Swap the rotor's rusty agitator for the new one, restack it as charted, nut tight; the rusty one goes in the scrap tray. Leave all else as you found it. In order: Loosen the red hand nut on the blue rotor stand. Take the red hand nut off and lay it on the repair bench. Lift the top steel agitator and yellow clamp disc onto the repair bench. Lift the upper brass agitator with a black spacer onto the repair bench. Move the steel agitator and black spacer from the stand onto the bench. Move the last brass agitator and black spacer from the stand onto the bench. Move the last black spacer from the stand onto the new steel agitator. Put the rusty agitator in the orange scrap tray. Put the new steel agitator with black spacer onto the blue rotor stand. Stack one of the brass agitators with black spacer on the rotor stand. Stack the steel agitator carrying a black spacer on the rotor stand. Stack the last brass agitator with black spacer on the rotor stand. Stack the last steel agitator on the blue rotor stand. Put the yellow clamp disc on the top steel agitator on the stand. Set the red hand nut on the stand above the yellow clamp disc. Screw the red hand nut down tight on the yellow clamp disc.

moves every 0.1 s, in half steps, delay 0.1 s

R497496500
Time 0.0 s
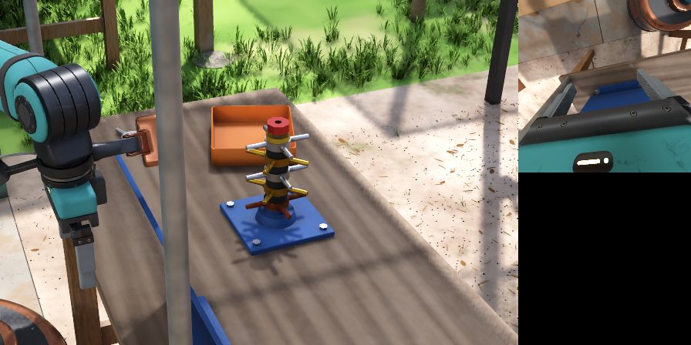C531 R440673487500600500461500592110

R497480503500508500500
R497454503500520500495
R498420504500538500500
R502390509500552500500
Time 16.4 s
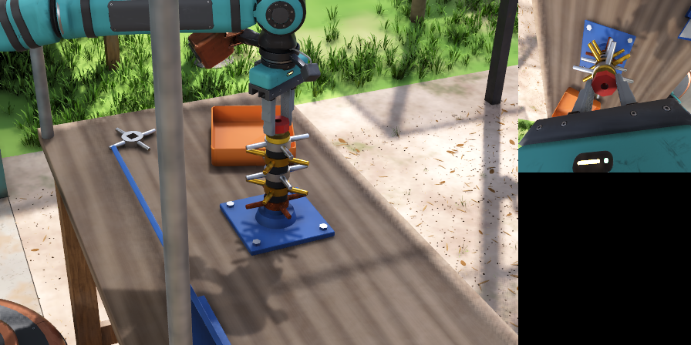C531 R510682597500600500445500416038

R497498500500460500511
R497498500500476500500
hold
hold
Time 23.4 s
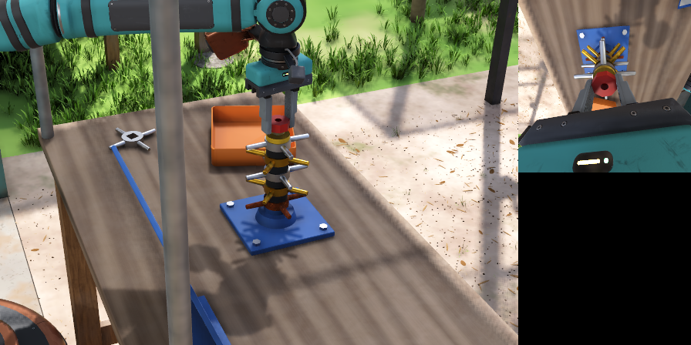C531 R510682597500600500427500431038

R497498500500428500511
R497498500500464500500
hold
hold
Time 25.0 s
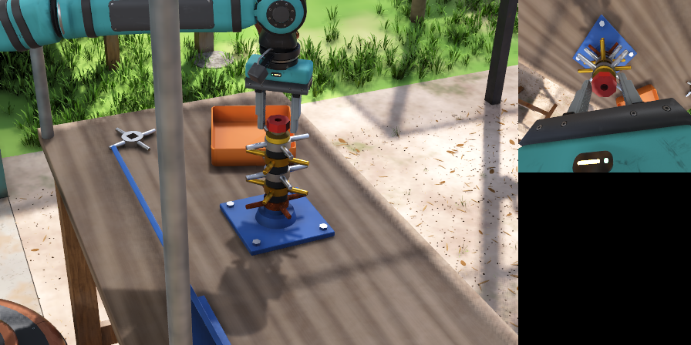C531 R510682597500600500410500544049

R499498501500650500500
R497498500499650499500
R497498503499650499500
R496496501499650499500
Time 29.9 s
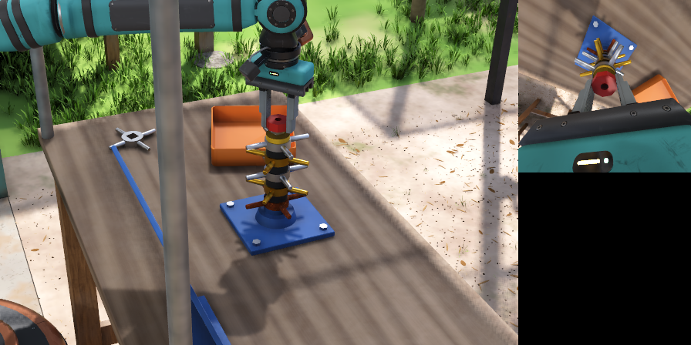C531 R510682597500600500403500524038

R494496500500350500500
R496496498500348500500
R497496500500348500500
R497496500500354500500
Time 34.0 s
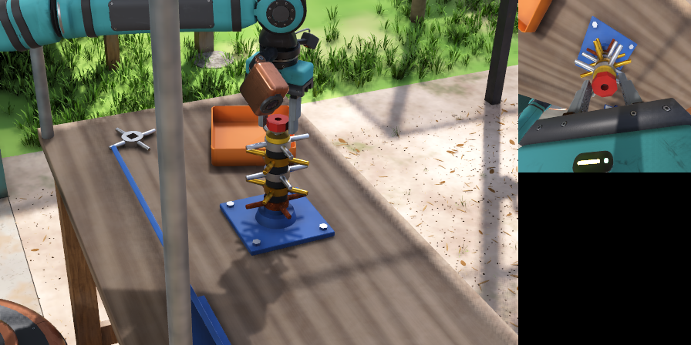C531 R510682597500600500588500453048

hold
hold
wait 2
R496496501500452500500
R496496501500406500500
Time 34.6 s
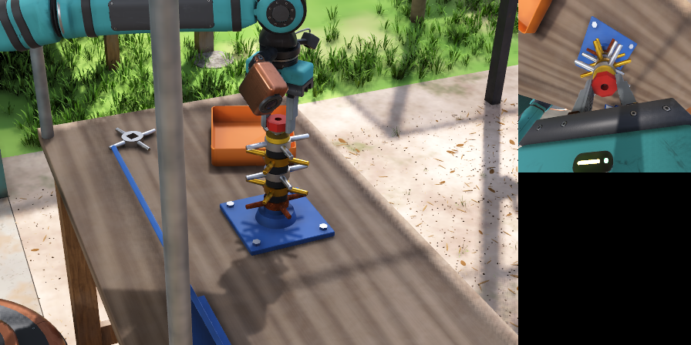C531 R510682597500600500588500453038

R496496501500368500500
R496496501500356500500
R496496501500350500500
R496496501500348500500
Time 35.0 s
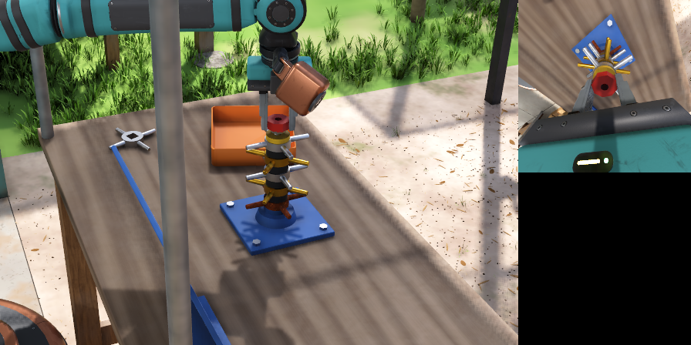C531 R510682597500600500598500519038

R496494501500348500500
R496494501500348500500
R496494501500348500500
R496494501500348500500
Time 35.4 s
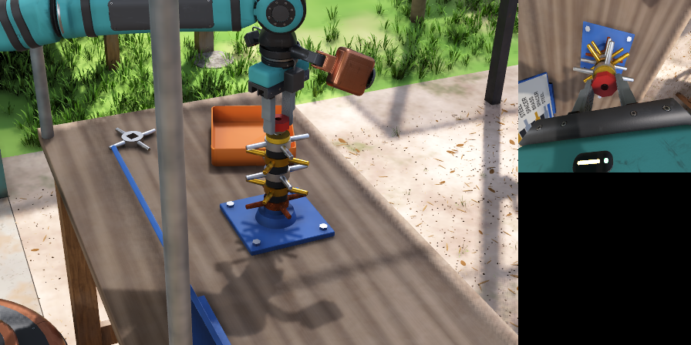C531 R510682597500600500551500586038

R496494501500348500500
R496494501499348501500
R496494501499348501500
R496492501499348501500
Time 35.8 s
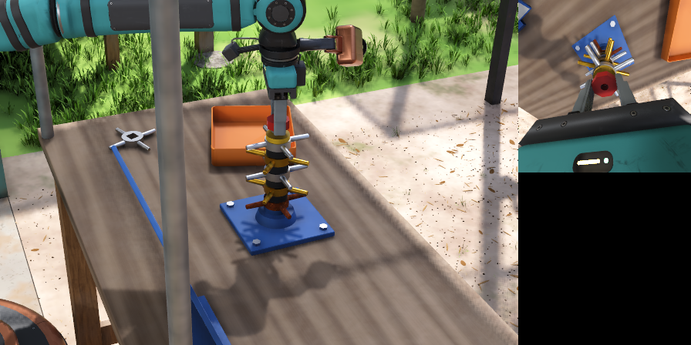C531 R510681597500600500471500596038

R496492501499348501500
R496492501500350500500
R496492501500350500500
R496492501500350500500
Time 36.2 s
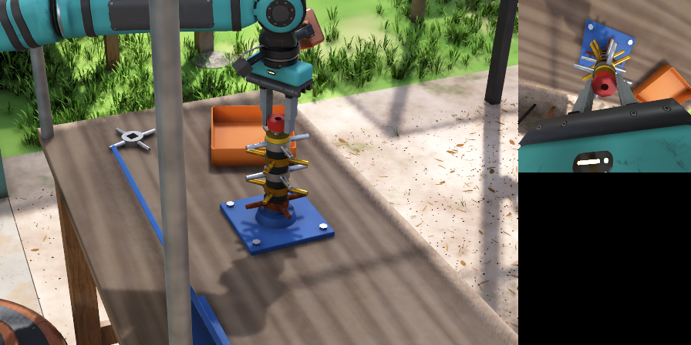C531 R510681597500600500409500542038

R496492501499350501500
R496492501500350500500
R496492501500350500500
R497496500499354501500
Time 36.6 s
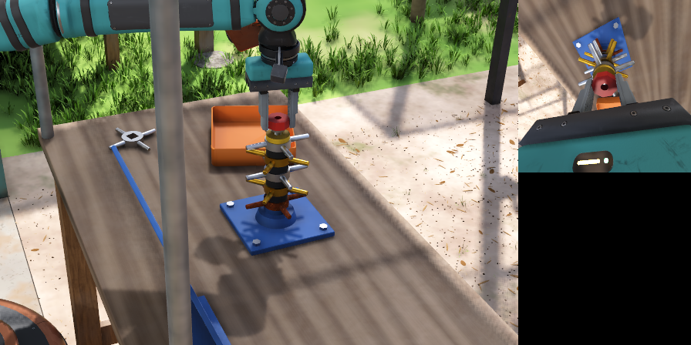C531 R510681597501600500408501461038

R497496500499374501500
R499496501499400501500
R499498501499436501500
hold
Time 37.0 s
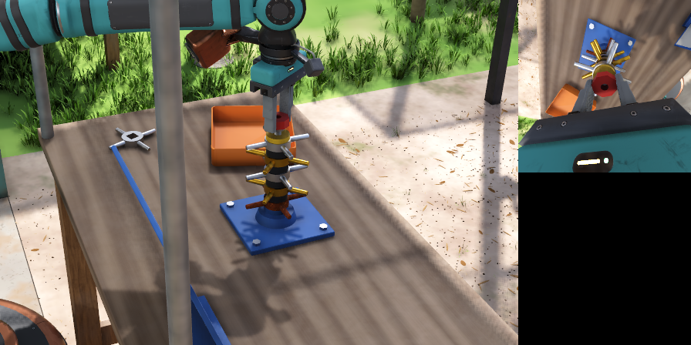C531 R510680597500600500453500412038

R496498501
R496496501
hold
hold
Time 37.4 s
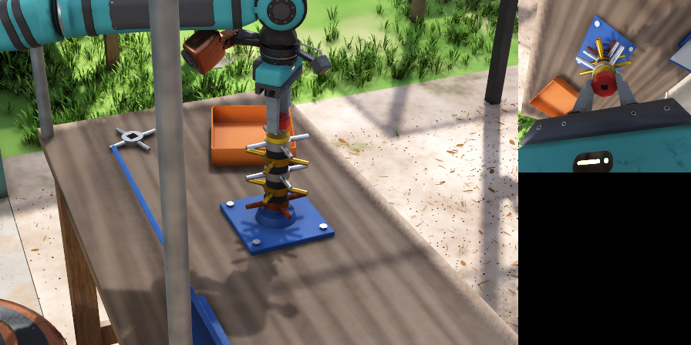C531 R510681597500600500461499408038

R497488500
R494478503
R480470510501506499500
R458468522501514499500
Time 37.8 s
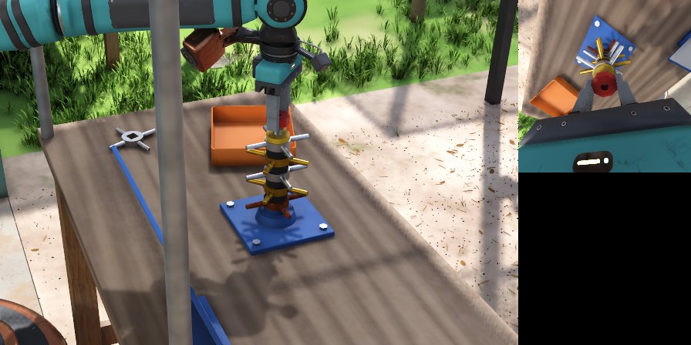C531 R509679597499600500461500408038

R429488538500522497500
R406516551500528500500
R391542559500532500500
R387560560500534500500
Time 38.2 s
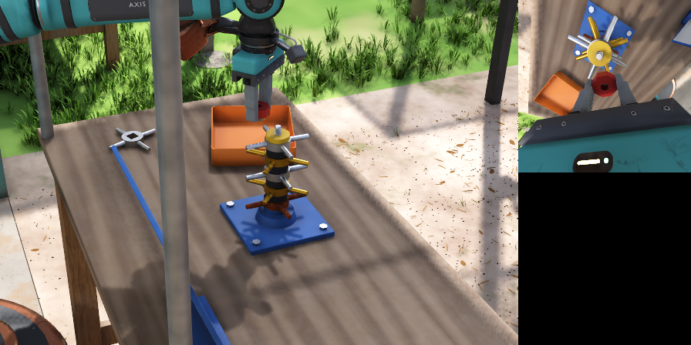C531 R497679604500600500448500414038

R394576556500536500500
R403590551501536501500
R417604546501536501500
R430616537501534501500
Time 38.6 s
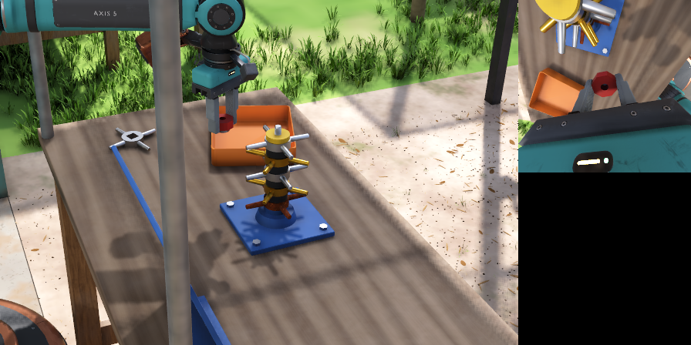C531 R481693613500600499432500427038

R445626529501534501500
R457632521501534499500
R468634516501534499500
R477630510501532499500
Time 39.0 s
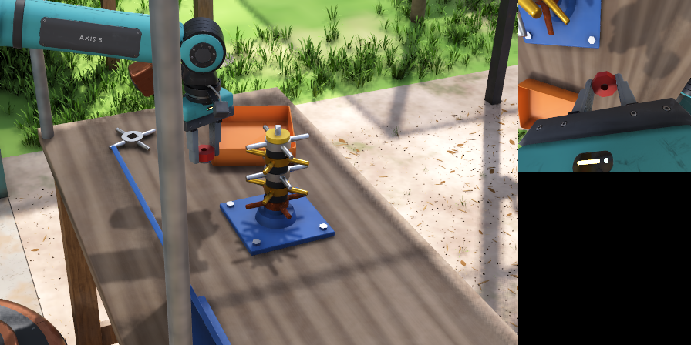C531 R474714617500600500419500441038

R487610507500526500500
R491584502500520500500
R496552501
R497528500
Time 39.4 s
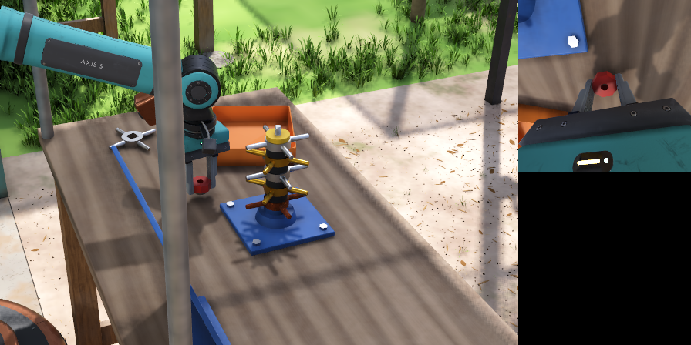C531 R473730618500600499413500452038

hold
hold
hold
R497498500
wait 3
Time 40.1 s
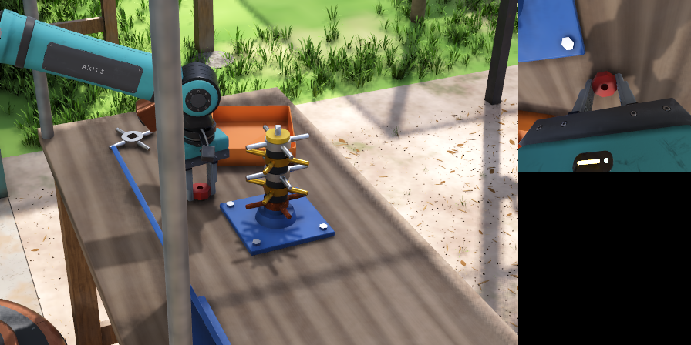C531 R473732618500600500412500452038

hold
hold
hold
R499500499500500500513
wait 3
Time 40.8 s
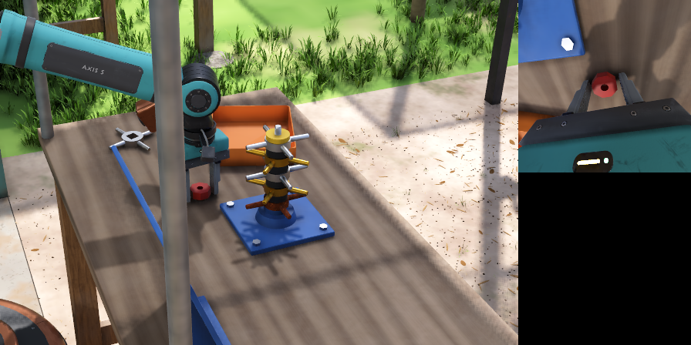C531 R473732618500600500412500452051

R499484501
R499460501
R501428499494494497500
R506400495488484492500
R513382488481474488503
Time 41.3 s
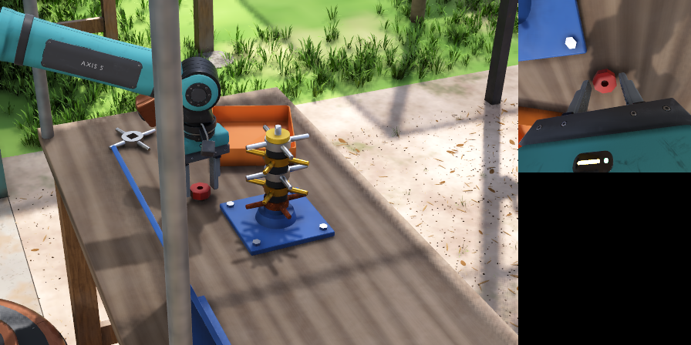C531 R473723618501600497414500449051

R522376483477468483500
R534376477477466481500
R545380472475464479500
R558386466477464478504
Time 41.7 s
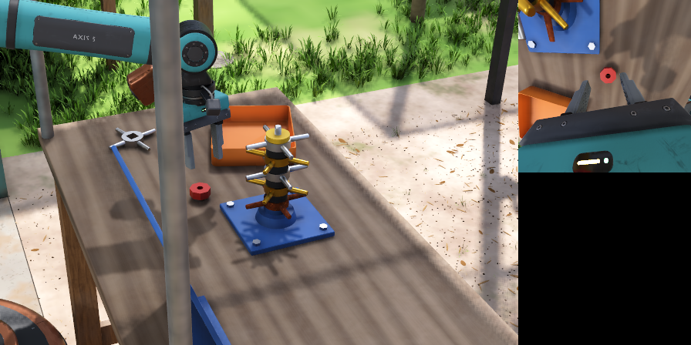C531 R478704614512598486424500434054

R571394459477464478500
R583402454478466476500
R593412450480466475500
R598420448481466474503
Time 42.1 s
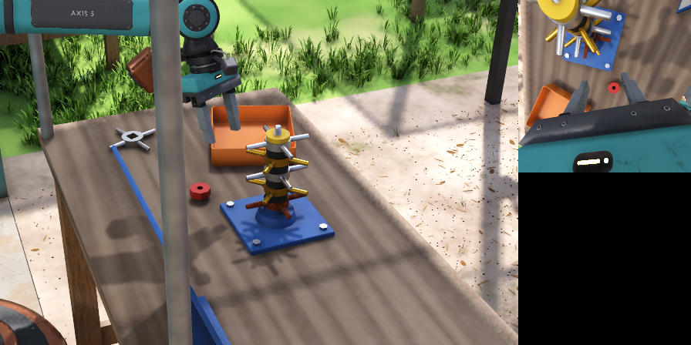C531 R489690608526594479437500422058

R603430446483464472500
R598450448484466474500
R588478454485470475500
R564512466490478480500
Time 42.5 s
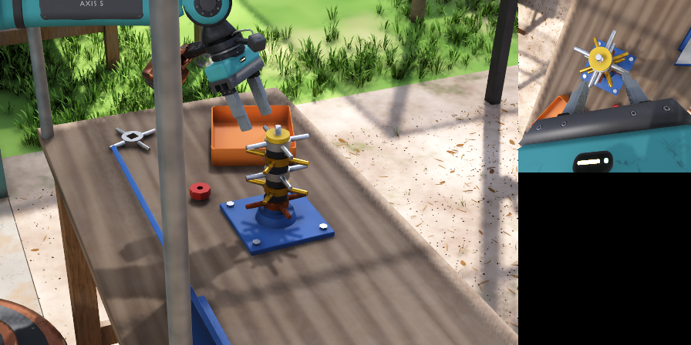C531 R505680600542588478453500412061

R536548480495486486500
R516558491498492491500
R503548497
R500528500
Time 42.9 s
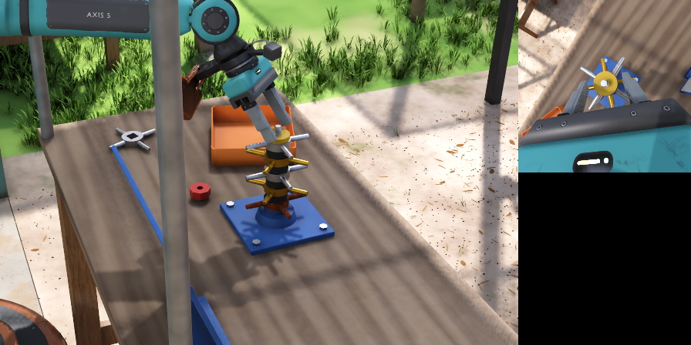C531 R511686596550584478461500408061

hold
hold
hold
R497498500500500500474
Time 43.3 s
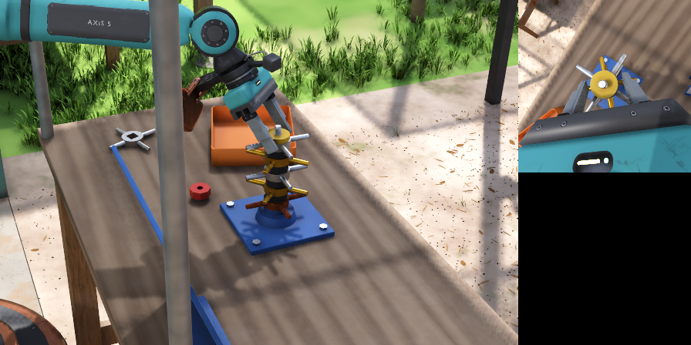C531 R511689596551583478461500408061

hold
hold
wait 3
R499482501
R499464501
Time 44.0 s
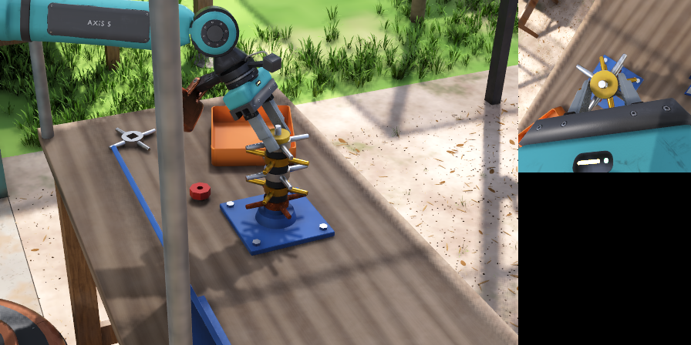C531 R511689596551583479461500408047

R499440501
R493422501
R479412495
R459414488
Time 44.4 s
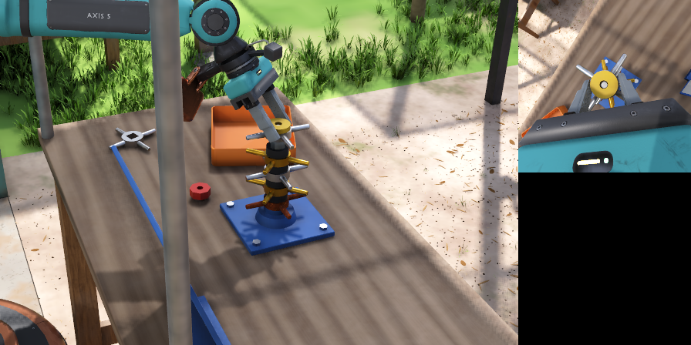C531 R511680596551584479461500408047

R430440477
R404476469
R385510464
R381538462
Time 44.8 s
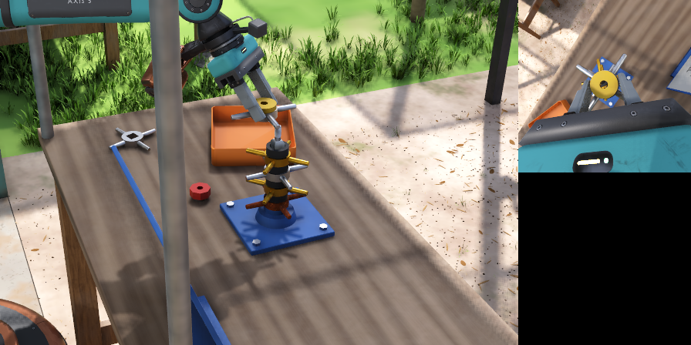C531 R501673593551583479461500408047

R390560466
R399578467
R415596472
R427608477
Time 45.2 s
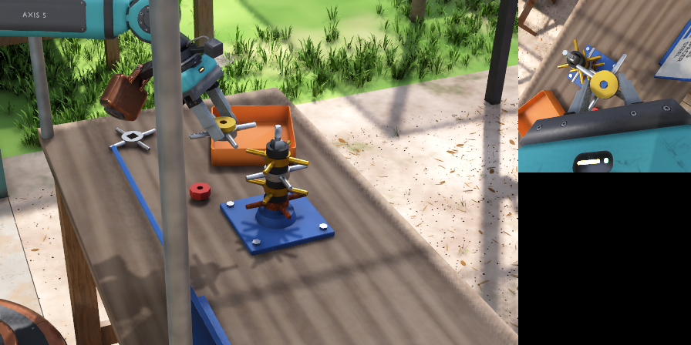C531 R483683587551583479461500408047

R441618483
R454624485
R464628490
R473628492
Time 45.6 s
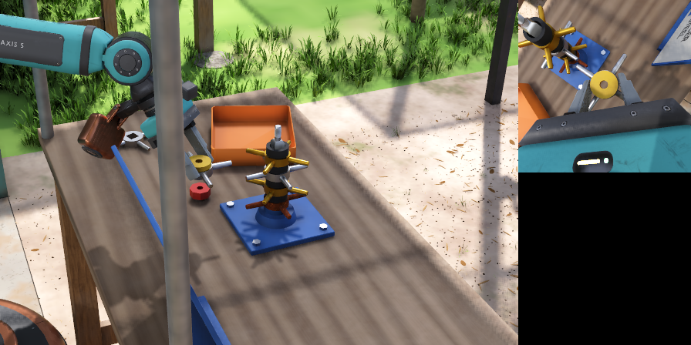C531 R475702584551583478461500408047

R482628495
R489622497
R493600498
R494574500
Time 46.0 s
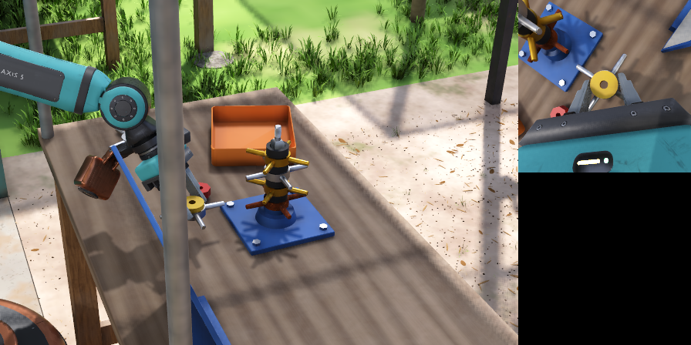C531 R472723584551583478461500408047

R496544501
R496524501
hold
R497502500
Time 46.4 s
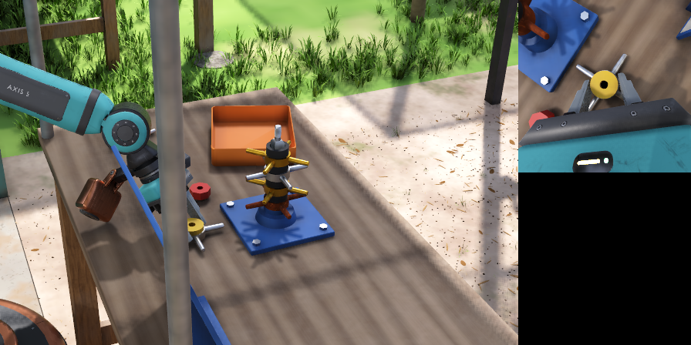C531 R472731584551583478461500408047

hold
hold
R499498499500500500512
hold
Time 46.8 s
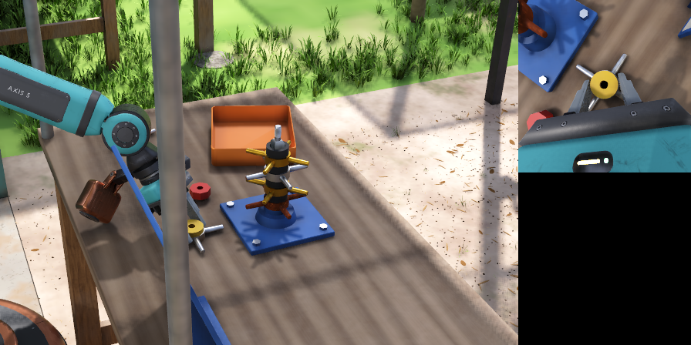C531 R472731584551583478461500408059

hold
hold
R499484501
R499456501
R499418501500508500500
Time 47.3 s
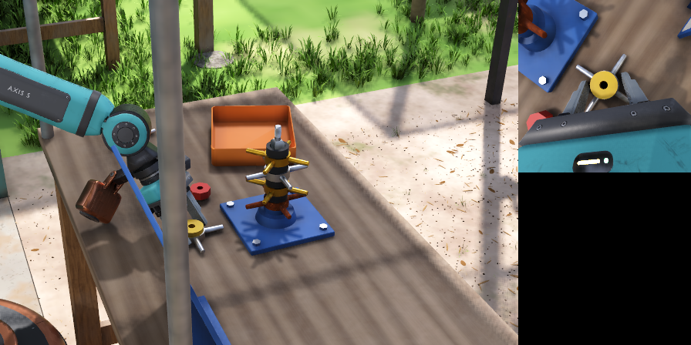C531 R472731584551583478461500408059

R500384500500520500500
R506362500500530500500
R515352502500536500500
R527350505499540499500
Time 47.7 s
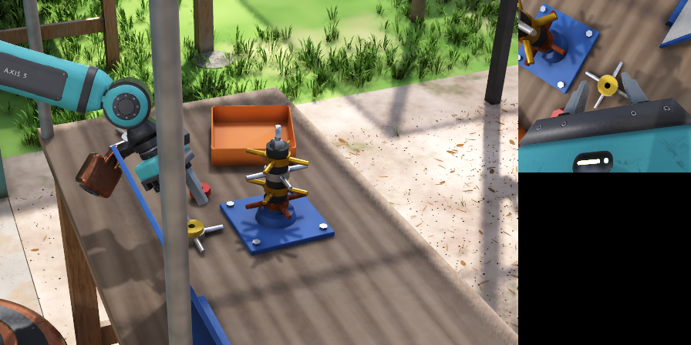C531 R473713584548584473452500412059

R539354510499540499500
R556364517499540499503
R574374524499540499500
R592390529500542500500
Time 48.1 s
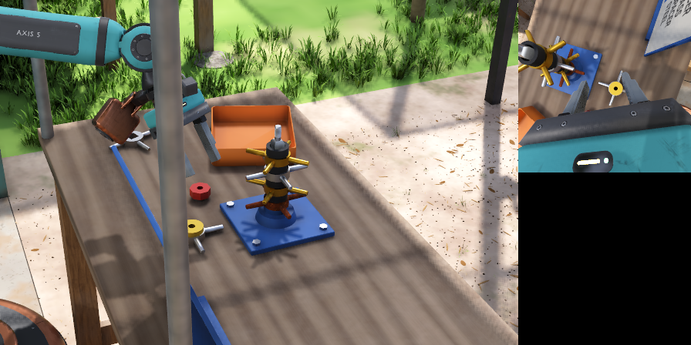C531 R479690585541584463434500425062

R607408537500542500500
R617434539499540499500
R623464542499540499500
R610510537499538499500
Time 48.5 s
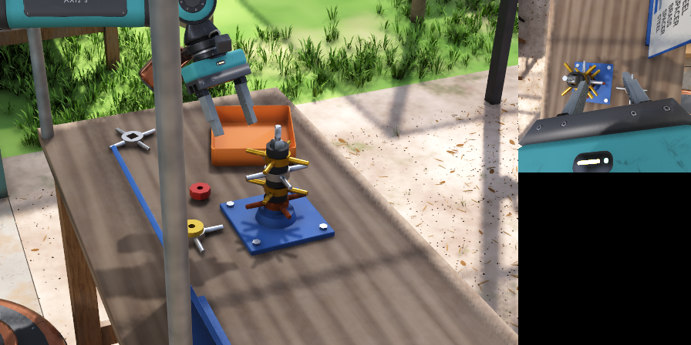C531 R496676591531584455418500442062

R585562531499540499500
R553600519499532499500
R525612510
R508598503
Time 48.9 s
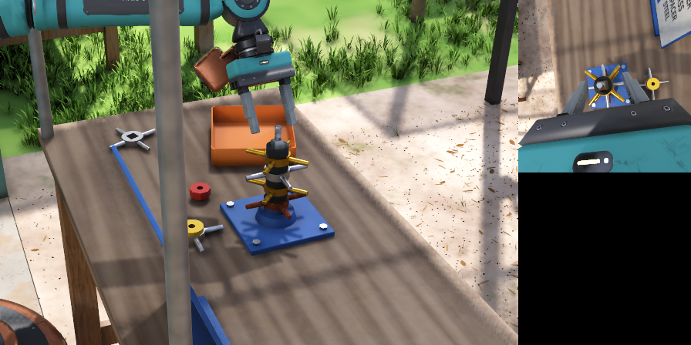C531 R510686595522583449408499460062

R501566501501504499500
R499536501
hold
hold
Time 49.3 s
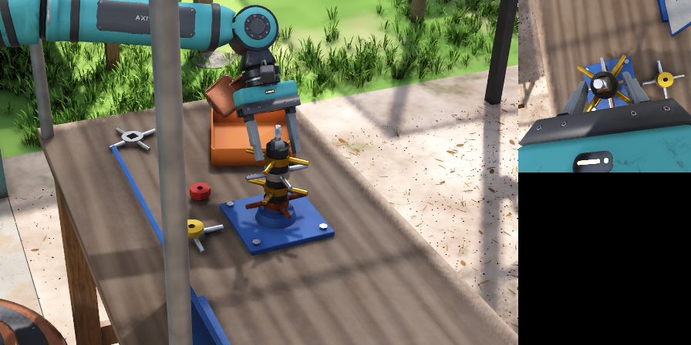C531 R511697595521583449407500463062

hold
R499498501500500500472
hold
hold
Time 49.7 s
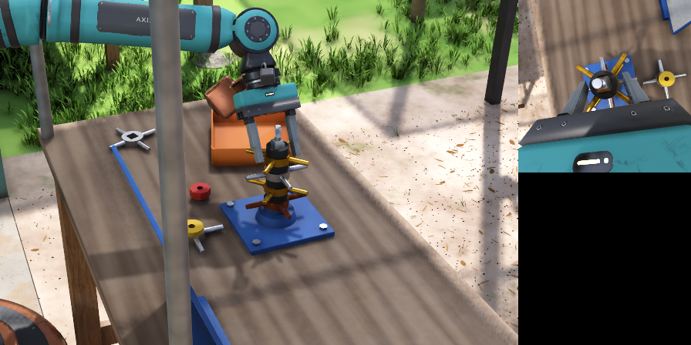C531 R511697595521583449407500463047

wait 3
R497482500
R497462500
R497434500
R496414501
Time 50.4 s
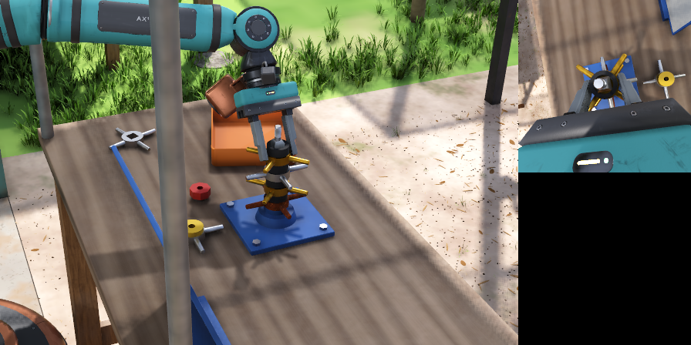C531 R511693595521584449407500463047

R496404501
R494406503
R477422505
R451442509
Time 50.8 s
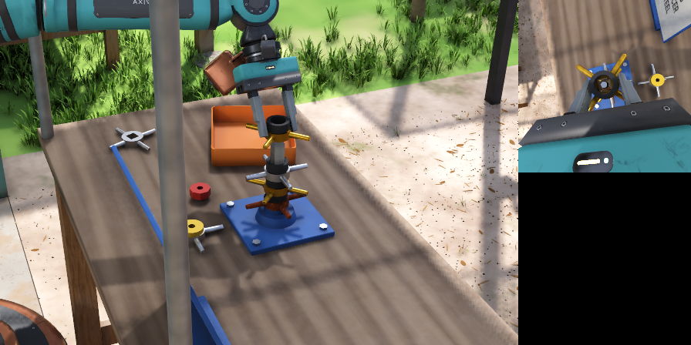C531 R510680596521584449407500463047

R417470513
R387494519
R373514521
R367526524
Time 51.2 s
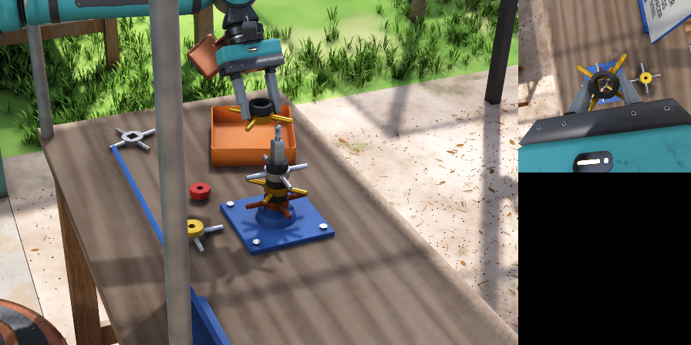C531 R498676598521583449407500463047

R367534524
R366542523
R369548523
R373556521
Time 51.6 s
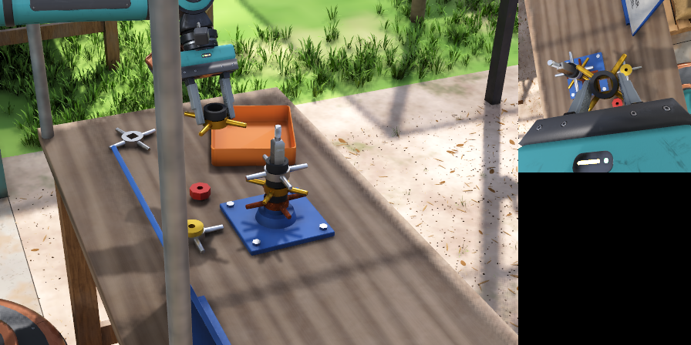C531 R474684602521583449407500463047

R382568522
R390580519
R402592517
R412602513
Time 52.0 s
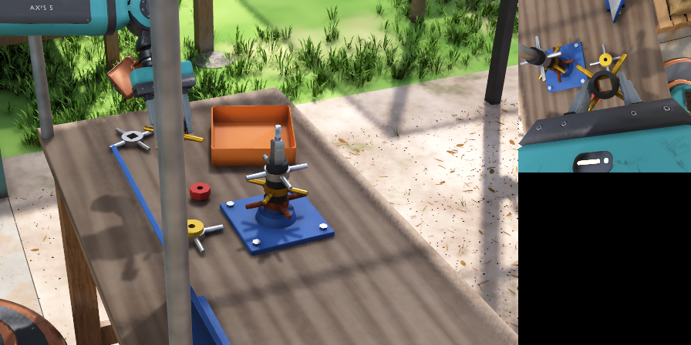C531 R458694605521583448407500463047

R426612511
R440620509
R457624507
R470622506
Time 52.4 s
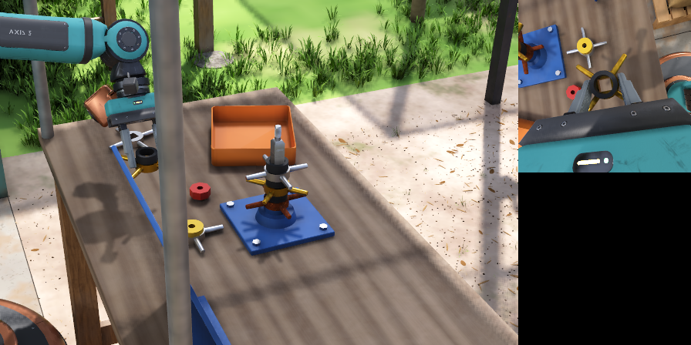C531 R447713607521583449407500463047

R481602503
R489578502
R493548501
R497526500
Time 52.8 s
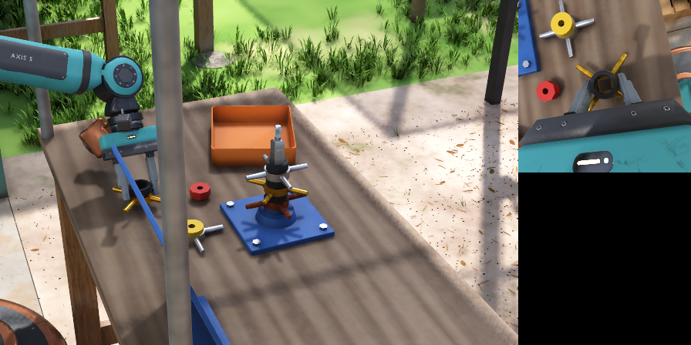C531 R444729608521583449407500463047

hold
hold
hold
R499500499500500500513
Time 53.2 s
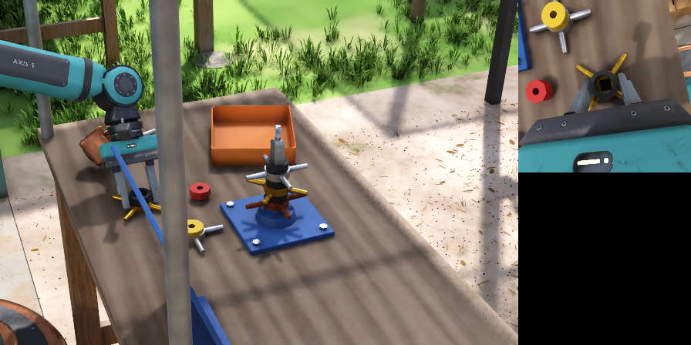C531 R444731608521583449407500463047

hold
hold
hold
R497492500
R497468500
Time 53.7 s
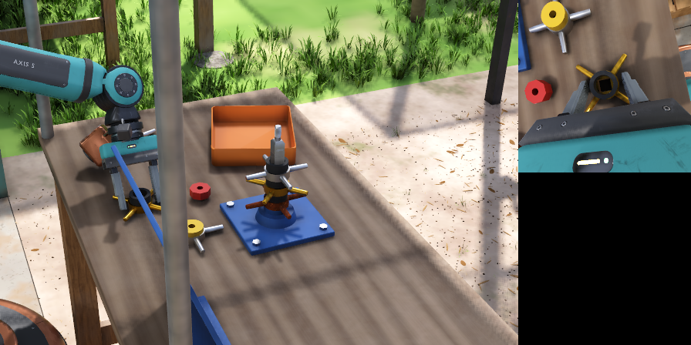C531 R444732608521583449407500463060

R503438500500496500500
R521408497500486500500
R544388492500474500500
R576386488500464500500
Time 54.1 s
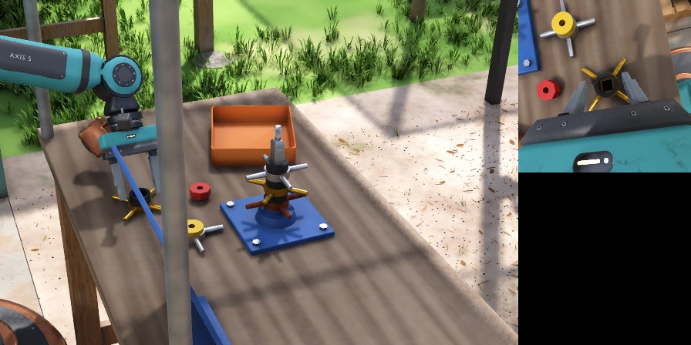C531 R446722608523584450409500459060

R598394483499460499500
R617406479499458499500
R628416477499458499500
R633424476499458499500
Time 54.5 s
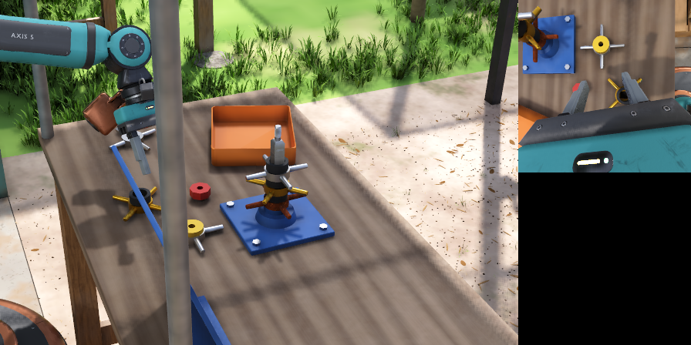C531 R462706605533584456420500440060

R635430476499458499503
R638434476499458499500
R640438475499458499500
R640442475500456497500
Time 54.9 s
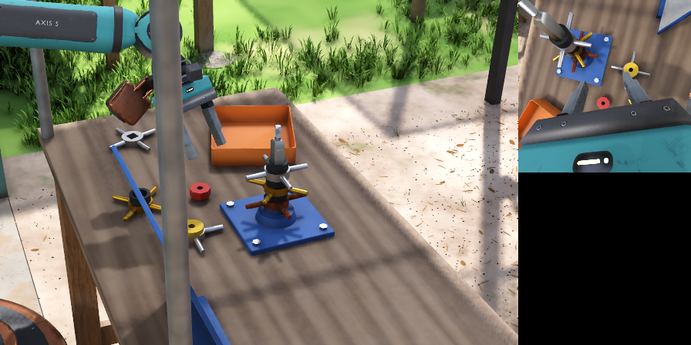C531 R486694601542584466438499421063

R638448476500458497500
R623460480500462497500
R601482483499470499500
R566520489497480497500
